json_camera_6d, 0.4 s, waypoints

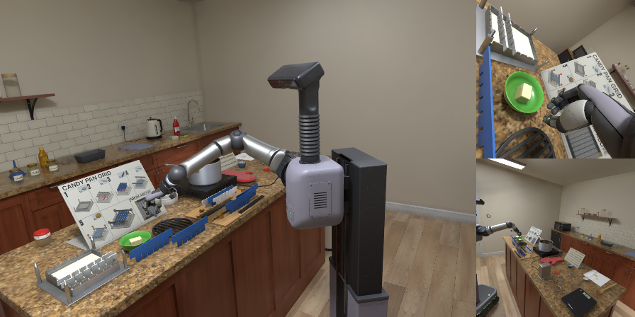R -350 227 1337, -8 94 32, -100 -8 -3, 9, tips 12 29 104, 20 51 106, 5 50 105, -8 33 55. Base. Camera 657, -8 -96 -26
{"arm": {"position": [-0.350, 0.227, 1.337], "rotation": [0.000, 0.320, -0.947, -0.997, -0.076, -0.026], "gripper": 0.009, "thumb": [0.012, 0.029, 0.104], "index": [0.020, 0.051, 0.106], "middle": [0.005, 0.050, 0.105], "ring": [-0.008, 0.033, 0.055]}, "base": [0.000, 0.000, 0.000]}

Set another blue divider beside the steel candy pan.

{"arm": {"position": [-0.352, 0.228, 1.338], "rotation": [-0.002, 0.320, -0.948, -0.997, -0.076, -0.024], "gripper": 0.009, "thumb": [0.012, 0.028, 0.104], "index": [0.020, 0.050, 0.106], "middle": [0.005, 0.050, 0.105], "ring": [-0.008, 0.034, 0.055]}, "base": [-0.018, 0.006, 0.002]}
